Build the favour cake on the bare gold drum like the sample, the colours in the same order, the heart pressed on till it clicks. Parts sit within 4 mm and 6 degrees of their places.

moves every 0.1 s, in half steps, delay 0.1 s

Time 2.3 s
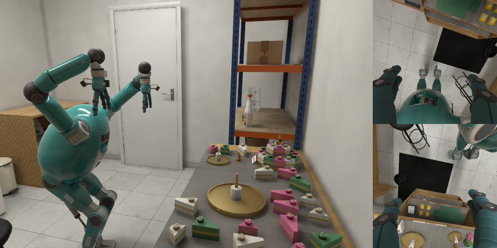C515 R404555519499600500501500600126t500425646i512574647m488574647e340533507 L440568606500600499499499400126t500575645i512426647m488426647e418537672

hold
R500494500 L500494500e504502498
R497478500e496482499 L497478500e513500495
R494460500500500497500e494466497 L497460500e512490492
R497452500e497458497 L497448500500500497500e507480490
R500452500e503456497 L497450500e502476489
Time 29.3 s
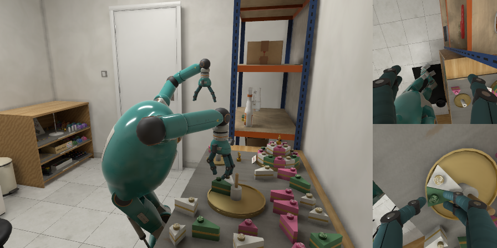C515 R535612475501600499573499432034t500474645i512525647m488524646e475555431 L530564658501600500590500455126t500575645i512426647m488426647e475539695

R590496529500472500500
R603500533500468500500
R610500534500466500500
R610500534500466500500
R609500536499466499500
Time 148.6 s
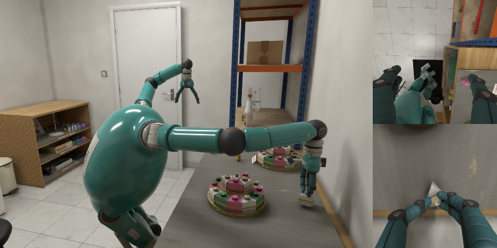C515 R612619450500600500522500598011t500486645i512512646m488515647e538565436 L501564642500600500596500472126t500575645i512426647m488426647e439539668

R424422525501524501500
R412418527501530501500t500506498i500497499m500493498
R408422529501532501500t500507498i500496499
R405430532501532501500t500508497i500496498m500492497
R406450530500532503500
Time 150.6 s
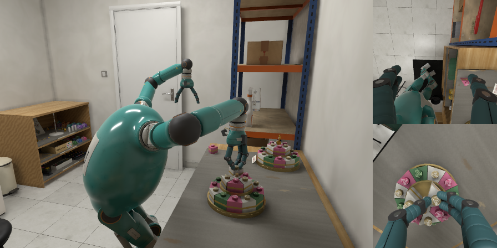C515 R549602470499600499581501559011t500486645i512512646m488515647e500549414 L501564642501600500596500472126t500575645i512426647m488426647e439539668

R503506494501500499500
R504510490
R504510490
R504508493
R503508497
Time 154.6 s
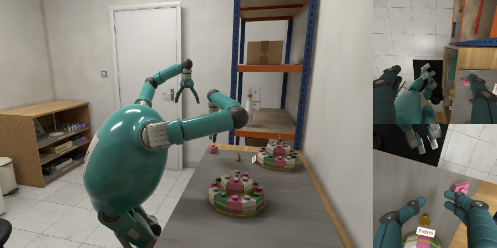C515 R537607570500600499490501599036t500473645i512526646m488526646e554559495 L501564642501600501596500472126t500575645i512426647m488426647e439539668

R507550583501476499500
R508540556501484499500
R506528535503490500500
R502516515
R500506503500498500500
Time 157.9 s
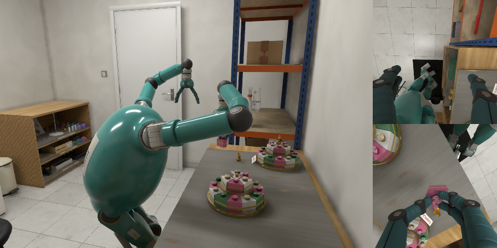C515 R546591529500600501430499571011t500486645i512514646m488514646e547553457 L501564642501600500596500471126t500575645i512426647m488426647e439539668

R497500385497472500500
R496500387497472500500
R493500387499472501500
R490500387500470500500
R487500387500470500500
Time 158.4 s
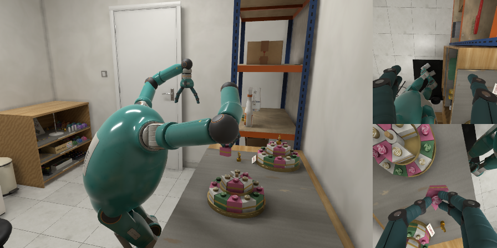C515 R545591498500600501414500550011t500486645i512514646m488514647e527553428 L501564642501600500596500472126t500575645i512426647m488426647e439539668

R486500392499472499500
R488502401499476499500
R489506418497480500500
R491514442499486501500
R494518465500490500500
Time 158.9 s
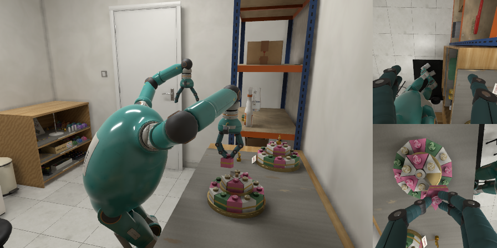C515 R542591471500600501404500529011t500486645i512514646m488514647e496547413 L500564642501600500596500472126t500575645i512426647m488426647e439539668

R498518485
R500512497
R500506500
R500502500
hold
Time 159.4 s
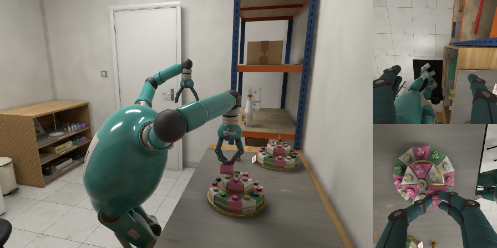C515 R541595466500600501403500524011t500486645i512514646m488514647e490546412 L501564642501600500596500472126t500575645i512426647m488426647e439539668

hold
R501512501
R501524501499498501500
R501532499
R501534499500500500500
R503528497
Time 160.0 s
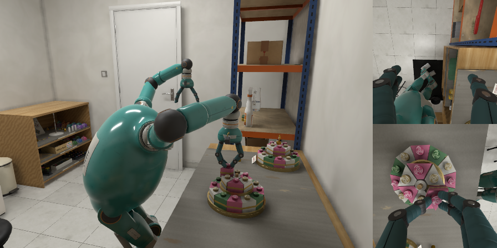C515 R541600466499600500403499523011t500486645i512514646m488514647e490546412 L501564642501600500596500472126t500575645i512426647m488426647e439539668

R504518496
R504510496
R503506497
R501508499
R500508500
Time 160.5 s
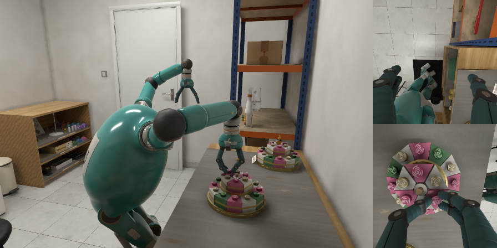C515 R542604465499600501403499524011t500486645i512514646m488514647e489546412 L501564642501600500596500472126t500575645i512426647m488426647e439539668

R500508500
R500508500
hold
hold
Rt500503499i500497499m500497499
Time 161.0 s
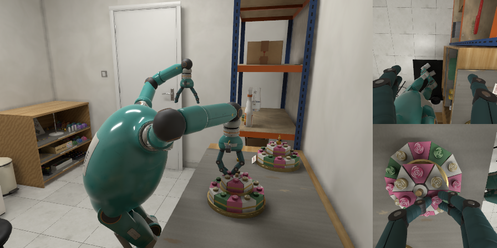C515 R542606465500600501403500524012t500485645i512515647m488514647e489546412 L500564642501600500596500472126t500575645i512426647m488426647e439539668

Rt500501500i500500501m500500501
Rt500498500i500502500m500502500
R500500500t500497500i500503500m500503500
hold
R500496500
R500486500
R500476503m500501500
R503474514t500499500
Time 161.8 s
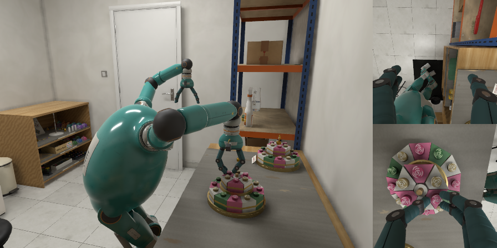C515 R542604465500600501403499524017t500483645i512517646m488517647e489546412 L501564642501600500596500472126t500575645i512426647m488426647e439539668

R508476527500498500500
R516486550500494500500
R525496576500494500500
R533502599500492500500
R538502615500490500500e642538561
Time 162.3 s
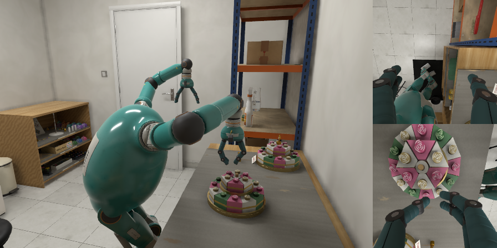C515 R546600479500600500402500520018t500482645i512517646m488517647e503549415 L500564642501600501596500472126t500575645i512426647m488426647e439539668

R540500625500490500500e643538584
R540498627500490500500e628534597
R538502626500488500500e610528608
R538500623501488499500
R538500623501490499500
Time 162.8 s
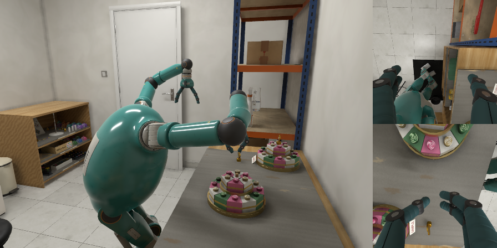C515 R557600512499600500400499510018t500482645i512517646m488517647e538558438 L501564642501600501596500472126t500575645i512426647m488426647e439539668

R538504623501490499500
R538520623501490499500
R537540619501490499500
R534562608501490499500e523526595
R530570588501492499500
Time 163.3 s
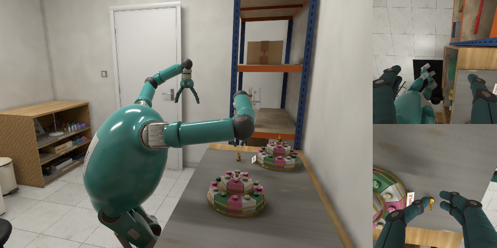C515 R567606545499600500400499501018t500482645i512517646m488517647e554564470 L501564642500600501596500472126t500575645i512426647m488426647e439538668

R521562560501494499500
R511548535501496499500
R506526514
hold
R500500500
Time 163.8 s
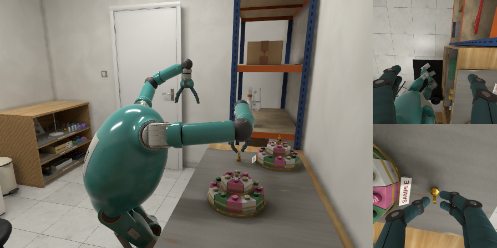C515 R571618557500600500400500497018t500482645i512517646m488517647e556570484 L501564642501600501596500471126t500575645i512426647m488426647e439539668

hold
R500502500t500504500i500496500m500496500
R503520500m500495500
R503536500500498500500t500504500i500495500m500495500
R500536500t500504500i500495500m500495500
R500524500t500504500i500495500m500495500
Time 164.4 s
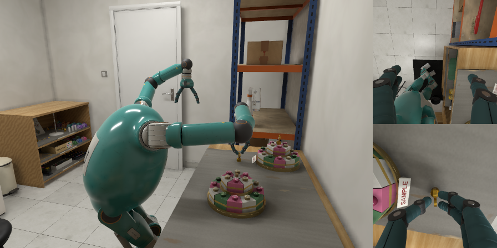C515 R571622557500600501400500497011t500485645i512514646m488513647e556572484 L501564642501600500596500472126t500575645i512426647m488426647e439539668

R500512500t500504500i500495500m500495500
R500504500t500504500i500495500m500495500
Rt500501500i500499500m500499500
Rt500512495i500492496m500491496
R500500500t500522487i500483491m500482490
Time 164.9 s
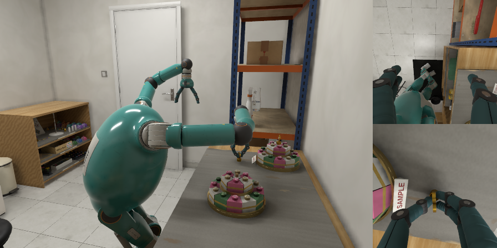C515 R571625557500600501400500496003t500489646i512509647m488509647e556574483 L500564642501600500596500472126t500575645i512426647m488426647e439538668

R499498499t500529481i500477487m500477486
R498488490i500478488m500477487
R495476476500502500500i500477488
R488462451500504500500t500527483
R482448428499506501500
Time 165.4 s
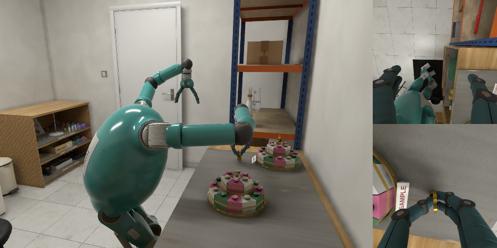C515 R570622553500600501400500497000t500491644i512508646m488508646e556573481 L501564642501600500596500472126t500575645i512426647m488426647e439539668

R478436406499508501500
R475430392500510500500e472458401
R472428386500510500500e461452395
R470428385499510501500
R473434385499510501500
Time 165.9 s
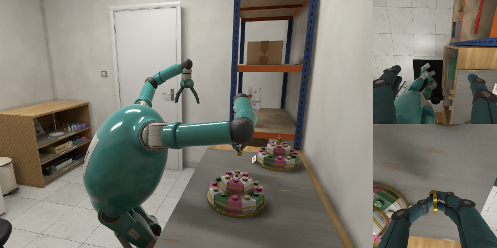C515 R564604526501600501400501505000t500491644i512508646m488508646e550563457 L501564642501600500596499472126t500575645i512426647m488426647e439539668

R472448384499510501500
R472464386500508503500
R473478385500508503500
R473490385499510501500
R472498384497510500500
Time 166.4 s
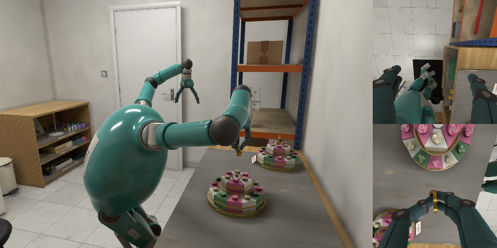C515 R557593494500600501401500514000t500491644i512508646m488508646e531555430 L501564642501600500596500472126t500575645i512426647m488426647e439538668

R472500386500510500500
R475500389500510500500e379472448
R477502402499508501500e398480465
R481504417499506501500e416486476
R487502444500504500500e443490488
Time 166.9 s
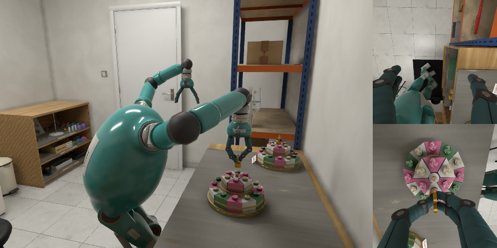C515 R550593466499600500403499523000t500491644i512508646m488508646e500548414 L500564642501600500596500472126t500575645i512426647m488426647e439539668

R492502465
R497502486499502499500
hold
R500500500
R500500500499500501500
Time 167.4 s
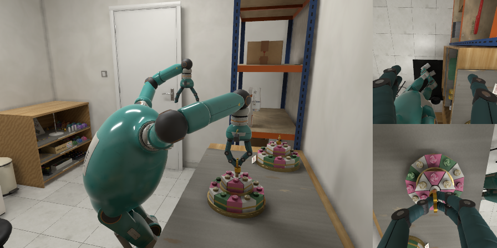C515 R548594459500600500403500525000t500491644i512508646m488508646e491547412 L501564642501600500596500472126t500575645i512426647m488426647e439539668

hold
hold
R501506499503498506500
R501512499503496511500
R500512500503498508500
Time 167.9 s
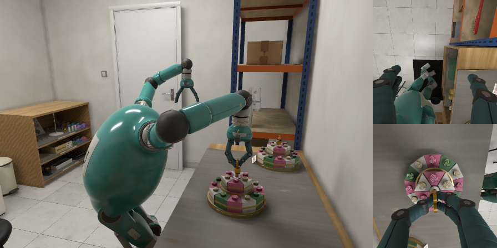C515 R548595459497600501403497524000t500491644i512508646m488508646e492547412 L500564642501600500596500472126t500575645i512426647m488426647e439539668

R500508500t500526484i500476487
R500508500
R500510500
R500510500
R500508500
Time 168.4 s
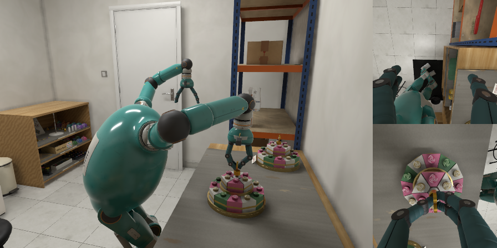C515 R548597459494600502403494523000t500491644i512508646m488508646e493547412 L501564642501600500596500472126t500575645i512426647m488426647e439539668

R500504500
hold
hold
R500504500
R499510501
R499512501
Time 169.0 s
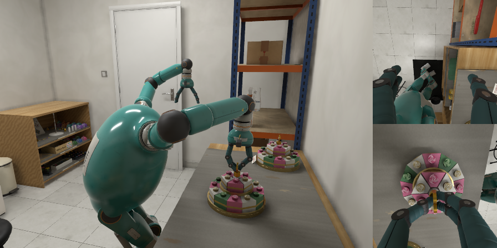C515 R548599459495600502403494523000t500491644i512508646m488508646e492547412 L501564642501600500596500472126t500575645i512426647m488426647e439539668

R500518500
R500522500
R500524500t500527483i500478488
R500526500
hold
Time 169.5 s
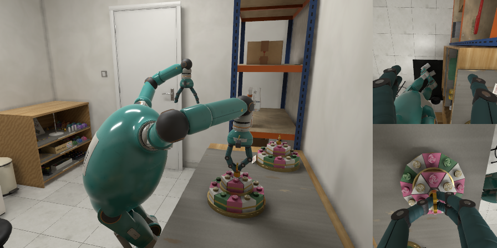C515 R548599459495600502403495523000t500492644i512508645m488508646e492547412 L500564642501600500596500472126t500575645i512426647m488426647e439539668

hold
R500516503
R499508501
R499502501
R499498501
R500496503
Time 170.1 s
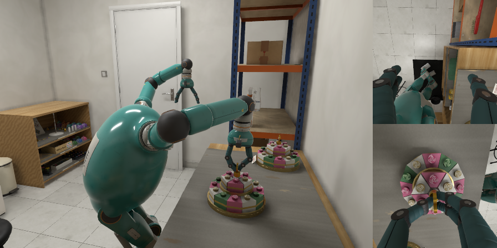C515 R548599459494600502403494523000t500491644i512508645m488508646e492547412 L501564642500600500596500472126t500575645i512426647m488426647e439539668

hold
R499496501
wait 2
Rt500515493i500488495m500488495
R500498503t500500499i500499500m500499500
Rt500499500i500501500m500501500
Rt500498500i500503500m500503500
Rt500498499i500504499m500504499
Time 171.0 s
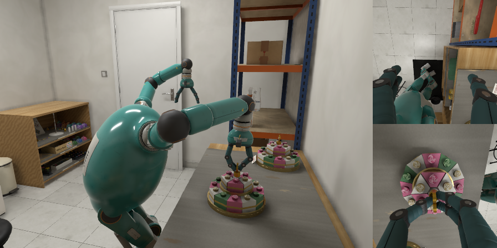C515 R548599459494600502403494523004t500488645i512509646m488509647e492547412 L500564642501600501596500472126t500575645i512426647m488426647e439539668

R500496500t500492500i500509500m500509500
R499486499t500482500i500516500m500517500
R499474499t500485501i500514501
R500460500i500510501
R499448501
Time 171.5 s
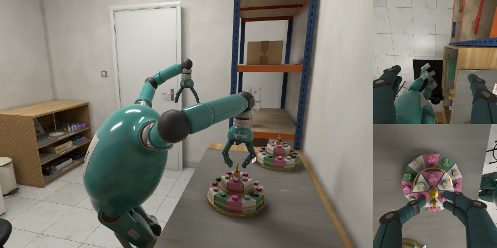C515 R548594459494600502403494523035t500473645i512525646m488525646e492547412 L501564642501600501596500472126t500575645i512426647m488426647e439539668

R490444505
R480446506
R472456509
R468468511
R468480511
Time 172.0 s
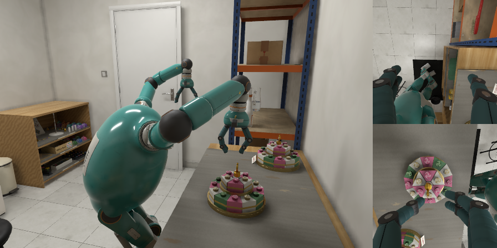C515 R543581461495600502403494523039t500471645i512527647m488527646e494547413 L501564642501600500596500472126t500575645i512426647m488426647e439539668

R472486509
R482494508e500506497
R489498506
hold
hold
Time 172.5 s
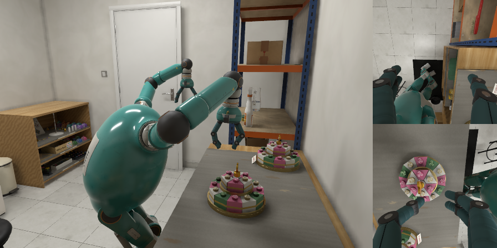C515 R538578463495600502403494523039t500471645i512527647m488527646e492547412 L501564642501600500596500472126t500575645i512426647m488426647e439539668

hold
hold
hold
hold
hold
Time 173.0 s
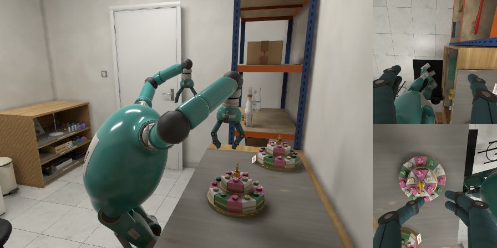C515 R538578463494600502403494523039t500471645i512527647m488527646e492547412 L501564642501600500596500472126t500575645i512426647m488426647e439539668

hold
hold
hold
hold
hold
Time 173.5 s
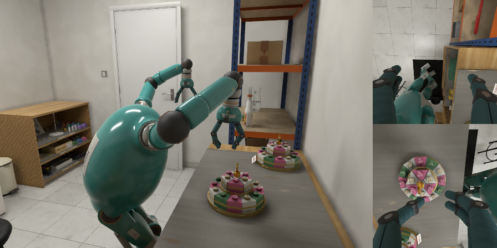C515 R538578463494600502403494523039t500471645i512527647m488527646e492547412 L501564642501600500596500472126t500575645i512426647m488426647e439539668

done
